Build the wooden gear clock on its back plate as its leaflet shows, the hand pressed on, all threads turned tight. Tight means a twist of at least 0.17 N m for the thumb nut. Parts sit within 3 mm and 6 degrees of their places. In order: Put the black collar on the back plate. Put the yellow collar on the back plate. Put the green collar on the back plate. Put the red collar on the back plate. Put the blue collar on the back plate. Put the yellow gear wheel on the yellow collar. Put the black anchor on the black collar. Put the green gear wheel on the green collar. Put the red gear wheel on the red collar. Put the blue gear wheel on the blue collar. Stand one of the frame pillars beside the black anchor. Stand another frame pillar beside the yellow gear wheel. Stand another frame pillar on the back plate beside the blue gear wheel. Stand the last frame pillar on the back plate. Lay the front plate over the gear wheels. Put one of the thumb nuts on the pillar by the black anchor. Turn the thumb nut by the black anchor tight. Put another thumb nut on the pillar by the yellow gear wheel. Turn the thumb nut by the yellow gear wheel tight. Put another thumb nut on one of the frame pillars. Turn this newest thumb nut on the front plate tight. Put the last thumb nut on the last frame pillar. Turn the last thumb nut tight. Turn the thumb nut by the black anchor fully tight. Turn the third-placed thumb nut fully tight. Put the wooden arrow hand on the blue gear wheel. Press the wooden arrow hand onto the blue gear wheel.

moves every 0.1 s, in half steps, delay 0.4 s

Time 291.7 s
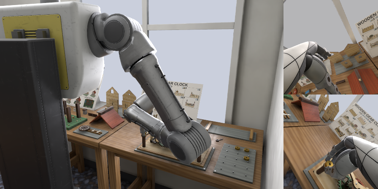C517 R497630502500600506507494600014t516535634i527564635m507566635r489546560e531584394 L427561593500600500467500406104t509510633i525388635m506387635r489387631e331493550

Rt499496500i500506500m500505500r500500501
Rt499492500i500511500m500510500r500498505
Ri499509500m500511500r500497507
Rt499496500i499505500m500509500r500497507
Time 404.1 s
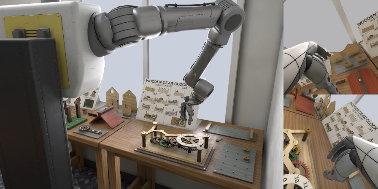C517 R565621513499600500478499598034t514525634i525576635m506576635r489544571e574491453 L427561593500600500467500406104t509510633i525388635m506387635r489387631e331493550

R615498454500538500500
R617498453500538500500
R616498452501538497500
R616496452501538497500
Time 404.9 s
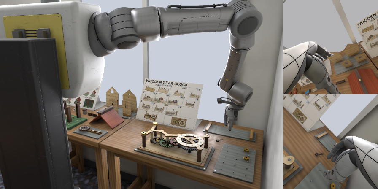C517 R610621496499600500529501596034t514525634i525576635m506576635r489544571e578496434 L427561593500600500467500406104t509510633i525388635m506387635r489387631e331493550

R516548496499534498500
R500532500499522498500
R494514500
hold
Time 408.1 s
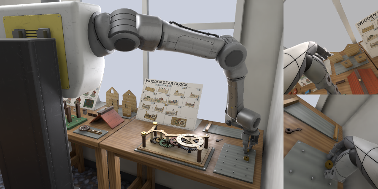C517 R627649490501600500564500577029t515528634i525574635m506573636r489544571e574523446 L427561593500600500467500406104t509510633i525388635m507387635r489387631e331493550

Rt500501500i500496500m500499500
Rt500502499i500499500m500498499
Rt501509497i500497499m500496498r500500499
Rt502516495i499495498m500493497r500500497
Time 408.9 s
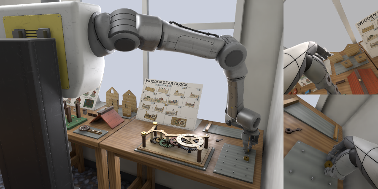C517 R627649490501600500564500577017t516534634i526568635m506567636r489544571e574524446 L427561593500600500467500406104t509510633i525388635m506387635r489387631e331493550

R497458499t501516495i498492497r500500497
R497446499t501516495r500501497
R497426499t501516495r500501497
R495408498500496500500t501516495r500501497
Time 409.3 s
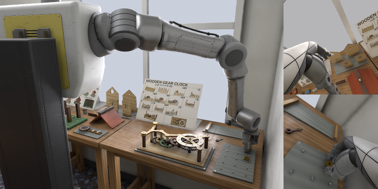C517 R627647490501600500564499577015t516536634i526568635m507567635r489544566e575521446 L427561593500600500467500406104t509510633i525388635m506387635r489387631e331493550

R475406502500484500500t501516495
R452420505498468501500t501516495r500501498
R442452507499454503500t501516495
R445480508501446502500t501516495r499502499
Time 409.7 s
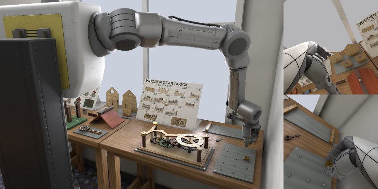C517 R627636490501600500564499577015t516535634i526568635m507567635r489545563e577507446 L427561593500600500467500406104t509510633i525388635m506387635r489387631e331493550

R448498506501442502500t501516495
R455498506501446502500t501516495
R467496503500456500500t501516495
R474492500502462499500t501516495
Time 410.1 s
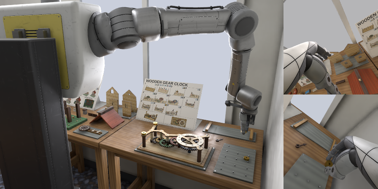C517 R618623491501600500544500590015t516535634i526568635m507567635r489546560e578497434 L427561593500600500467500406104t509510633i525388635m506387635r489387631e331493550

R472494501502462499500t501516495e495552452
R474496500503462501500t501516495
R466496506501450502500t501516495
R455498506501428502500t501516495
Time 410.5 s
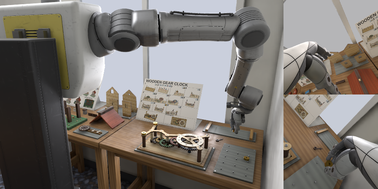C517 R610623493500600499510501600015t516535634i526568635m507567635r488547560e579507418 L427561593500600500467500406104t509510633i525388635m506387635r489387631e331493550

R448498506500412500500t501516495e495554524
R446500505501404502500t501516495e495552545
R448498506501404502500t501516495e495544561
R449498508498404501500t501516495
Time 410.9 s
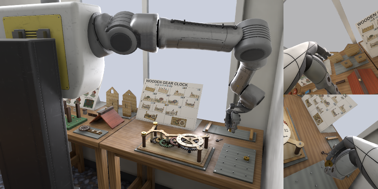C517 R604623493501600500477500597015t516535634i526568635m507567635r488547560e578516413 L427561593500600500467500406104t509510633i525388635m506387635r489387631e331493550

R451496507498404501500t501516495
R453498507498402501500t501516495
R455498506498402501500t501516495
R457498505497404499500t501516495e488520574
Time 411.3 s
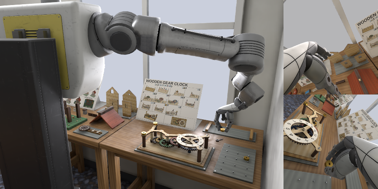C517 R593623495500600501417499556015t516535634i526568635m507567635r488547560e577524422 L427561593500600500467500406104t509510633i525388635m507387635r489387631e331493550

R458498504497404499500t501516495e487512573
R461498505497402499500t501516495e485510567
R466506506499418498500t501516495
R474520504499444498500t501516495
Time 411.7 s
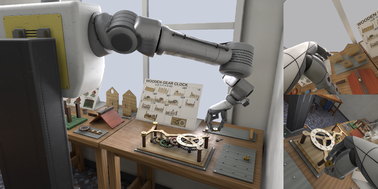C517 R584623496499600501400499491015t516535634i526568635m507567635r488547560e575530435 L427561593500600500467500406104t509510633i525388635m507387635r489387631e331493550

R485522500499470498500t501515495
R493512499497488499500t501515495
Rt501516495
R497498499499500498500t501516495
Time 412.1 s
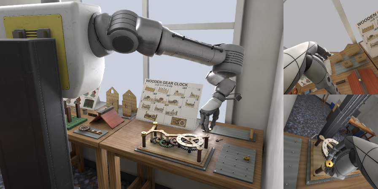C517 R578624497499600501418499442015t516535634i526568635m507567635r488547560e573532444 L427561593500600500467500406104t509510633i525388635m506387635r489387631e331493550

Rt501516495
Rt501516495
R499498498t500516495
R502500499t500516495
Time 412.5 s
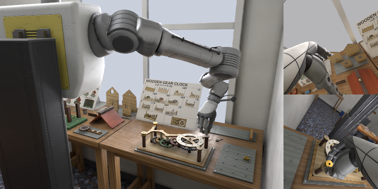C517 R577627497499600500424499435015t516535634i526568635m507567635r488547560e572533445 L427561593500600500467500406104t509510633i525388635m506387635r489387631e331493550

R502502499t500516495
R500504500t500516495
R499504498t500516495
R499506498t500516495
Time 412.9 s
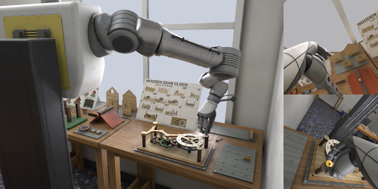C517 R578627497499600500424499435015t516535634i526568635m507567635r488547560e572533446 L427561593500600500467500406104t509510633i525388635m506387635r489387631e331493550

R497504499t500515495
R497502499t500515495
Rt500515495
Rt500515495m500492497
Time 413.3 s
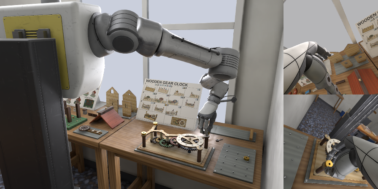C517 R578628497499600500424499435015t516535634i526568635m507567635r488547560e571534446 L427561593500600500467500406104t509510633i525388635m506387635r489387631e331493550

Rt500516495
R497498499500526500500t500516495
R497498499501572497500t500515495
R498500496501608497500t500513496i499493498m500493497e517490441
R498498496502622499500t500511497i499494499m500494498
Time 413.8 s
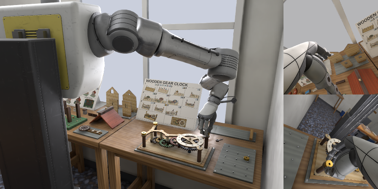C517 R578629497499600500424499435015t516535634i526568635m507567635r488547560e571535447 L427561593500600500467500406104t509510633i525388635m506387635r489387631e331493550

R498498496502624499500t500513496i499494498
R499498498500624500500t500515495i498493498m499493497e514468410
R499498498503624501500t500516495m499492497
R499500498503622501500t500516495e510444426
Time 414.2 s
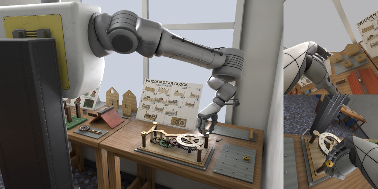C517 R578629497501600499400501505016t516535634i526567635m507567635r488547560e574532435 L427561593500600500467500406104t509510633i525388635m506387635r489387631e331493550

R499498498502602499500t500516495
R499498498502568499500t500516495i499492497
R497498499504538498500t500516495
R500498500504526498500t500513496i499493498m500494498
